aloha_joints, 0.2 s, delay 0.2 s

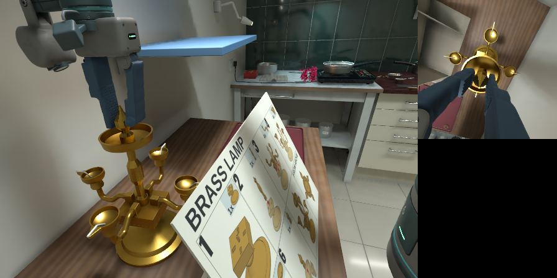R joints -28 44 61 0 74 99, 634 329 280, 0 1 -100, 94 34 0, 27. Torso joints 253. Base. Camera 300 524 412, 53 -72 -45, -82 -57 -5
[-0.497, 0.769, 1.072, 0.003, 1.292, 1.723, 0.29, 0.253, 0.000, 0.000, 0.000]

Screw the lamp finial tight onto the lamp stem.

[-0.490, 0.765, 1.082, 0.000, 1.288, 2.256, 0.00, 0.253, 0.000, 0.000, 0.000]
